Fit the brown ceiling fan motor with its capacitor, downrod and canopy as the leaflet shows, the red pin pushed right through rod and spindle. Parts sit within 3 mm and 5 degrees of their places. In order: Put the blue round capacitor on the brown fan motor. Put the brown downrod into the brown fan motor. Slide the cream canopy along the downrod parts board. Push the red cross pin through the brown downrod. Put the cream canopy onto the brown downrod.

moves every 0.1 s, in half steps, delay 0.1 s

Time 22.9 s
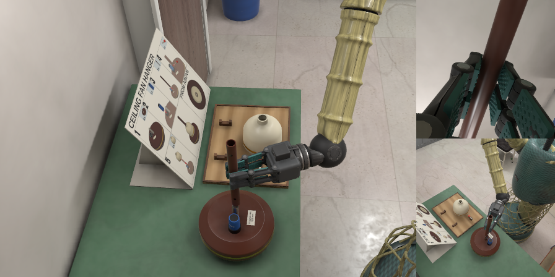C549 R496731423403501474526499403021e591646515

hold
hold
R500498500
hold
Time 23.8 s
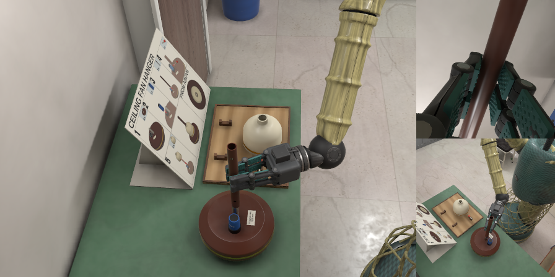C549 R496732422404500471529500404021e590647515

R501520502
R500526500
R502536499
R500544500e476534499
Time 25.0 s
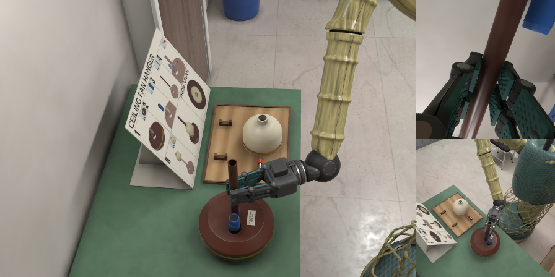C549 R496747422405499469531500405021e582658515

hold
hold
hold
hold
R514500504
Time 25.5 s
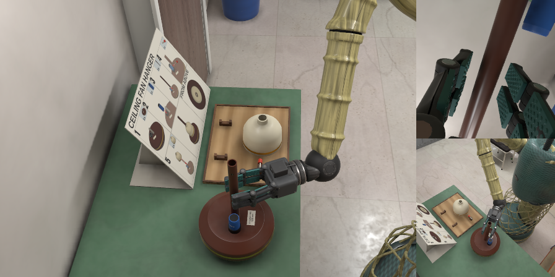C549 R496747422405500469531500405042e582658515

R530500509497502500500
R546500517492508493500
R557500524488518484500
R558502535480528475500
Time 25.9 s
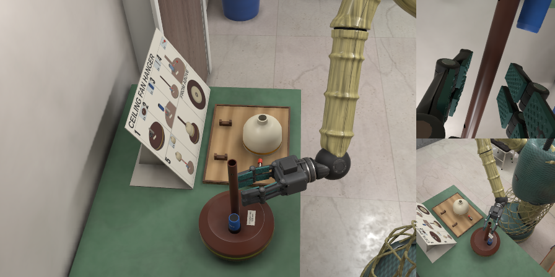C549 R503747425404503474526495404042e583657517

R552502543472534468500
R543502555470538465500e523498548
R538502562470540465503e526498553
R531502565470540465500e529498556
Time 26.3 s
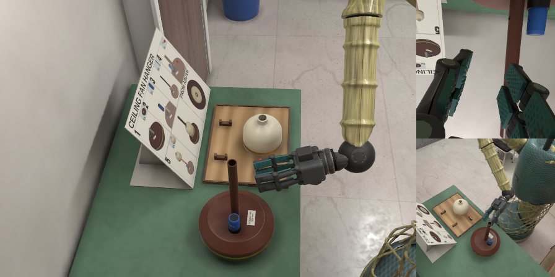C549 R514748436403523496498473404042e588655525

R523504568472540464500e531500559
R514504570472538464500
R511504573470540465504
R508504572470540465500
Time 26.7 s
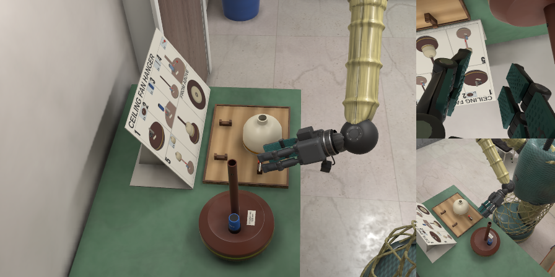C549 R519748451414549515462459417048e595655538

R504504570472538464500e534516562
R502504570472538464500
R500504571470538465503
R497502571469540463500
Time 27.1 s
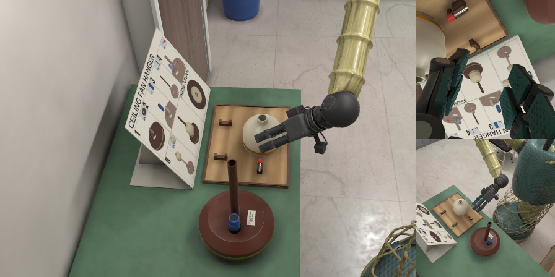C549 R520749466436573524430458443052e602658551

R497504571472540464500
R494506571472538464500e520540551
R493506569470538465500e517546550
R493506569470540465500e513548546
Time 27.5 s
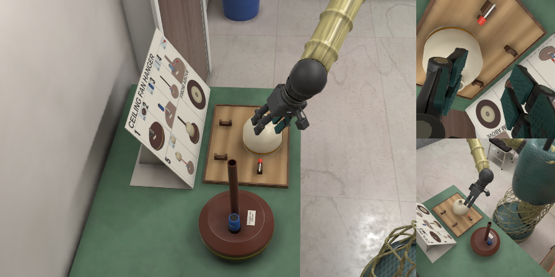C549 R519750482466592520408471475052e608665563

R493508566473538465500
R493510559475532469500
R493510549480528475500
R496508534486520483500
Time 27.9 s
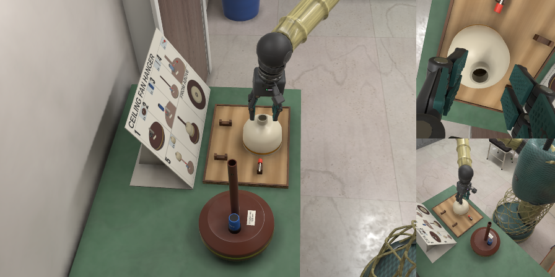C549 R518752494491599507400490502052e610675572

R500508520493510491500
R500506510498504497500
R501502504499502498500
hold
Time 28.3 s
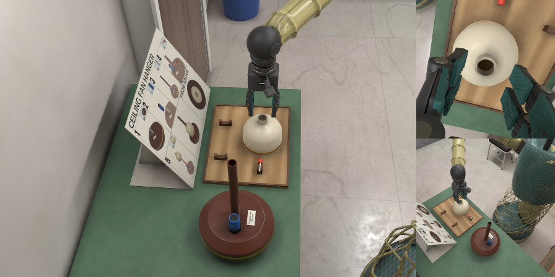C549 R518754500500600500401500513052e611679574

hold
R499508498
R499520498
R500536500
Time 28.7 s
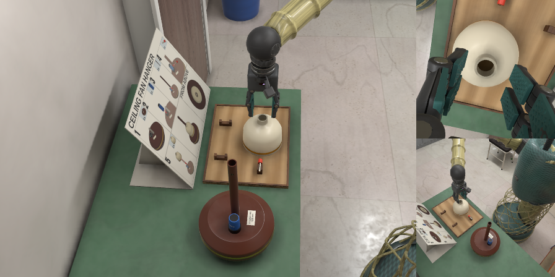C549 R518755500500600500401500513052e611679574

R500544500
R500536500
R500524500
R502510499
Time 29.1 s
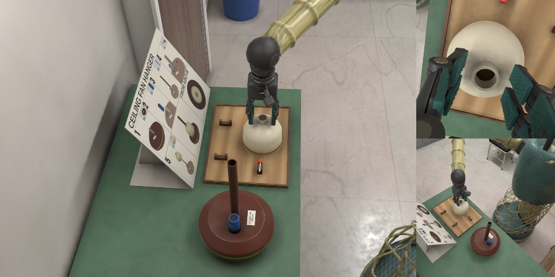C549 R518763500500600500401500513052e609683575

R502504499
hold
hold
R499500498500500500460
R499500498500500500460
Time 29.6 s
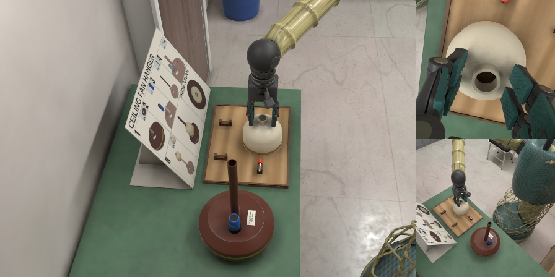C549 R518764500500600500401500513052e609684575

R500500500500500500460
R500500500500500500466
hold
hold
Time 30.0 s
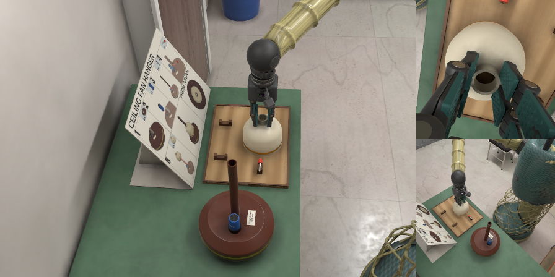C549 R518764500500600500401500513028e609684575

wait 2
R501494502
R501488504
R502486516
R504492528
R503500526
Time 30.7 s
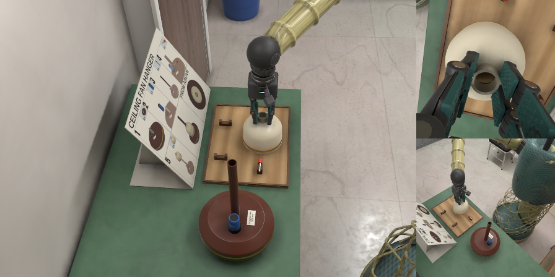C549 R518762501500600500401500513028e610683576

R502508519
R502510509
R501508502
R500504500
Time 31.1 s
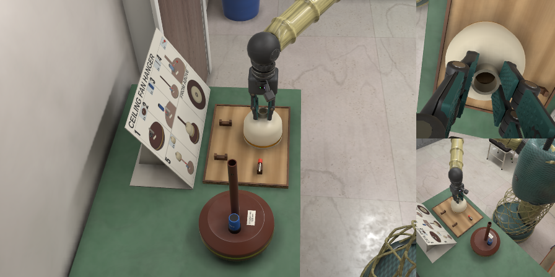C549 R518764506500600500401500513028e613684578

hold
hold
R500500500
R500500500500500500518
hold
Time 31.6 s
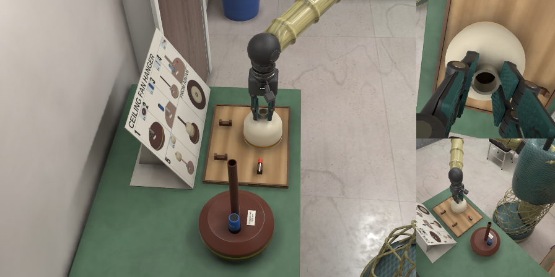C549 R518764506500600500401500513028e612684578

hold
hold
hold
hold
R499488498
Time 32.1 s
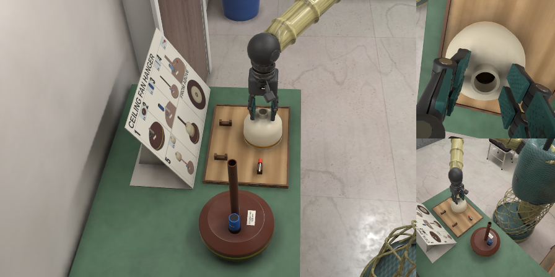C549 R518764506500600500401500513046e612684578

R500474497
R502460496
R500456490500500500492
R496476465
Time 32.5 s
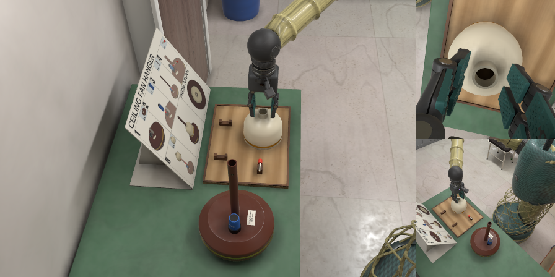C549 R519759505500600500401500513046e613682577

R491508436500500500480
R487540416
R488560413e442528462
R490566429498500501500e450534468
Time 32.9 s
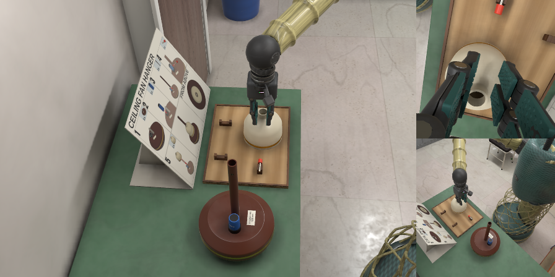C549 R517760493500600500401500513026e606680571

R493562449
R497544474
R500524490
R500510497
